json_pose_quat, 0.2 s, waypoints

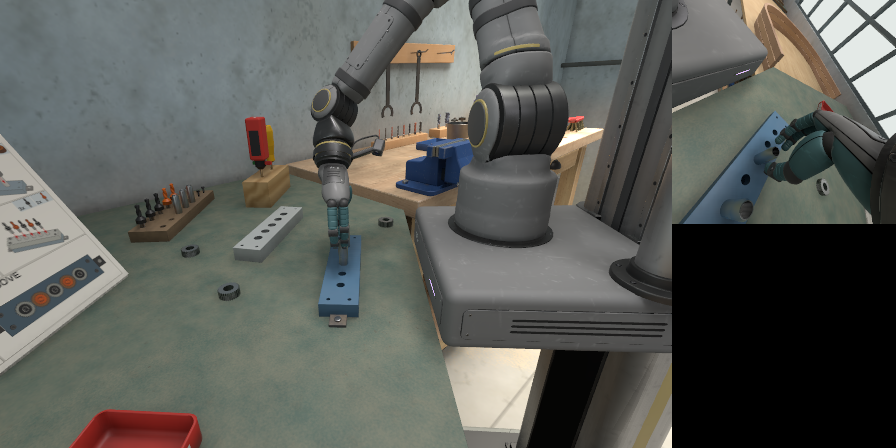R 308 13 932, 0 0 -100, 1 100 0, 28, tips 13 19 105, 20 60 106, 6 60 105. Base. Camera 262 509 1167, 10 -91 -39, -100 -9 -4
{"arm": {"position": [0.308, 0.013, 0.932], "rotation": [0.001, -0.004, -1.000, 0.000], "gripper": 0.028, "thumb": [0.013, 0.019, 0.105], "index": [0.020, 0.060, 0.106], "middle": [0.006, 0.060, 0.105]}, "base": [0.000, 0.000, 0.000]}

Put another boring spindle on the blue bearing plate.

{"arm": {"position": [0.330, 0.001, 0.950], "rotation": [0.001, -0.077, -0.997, -0.021]}}
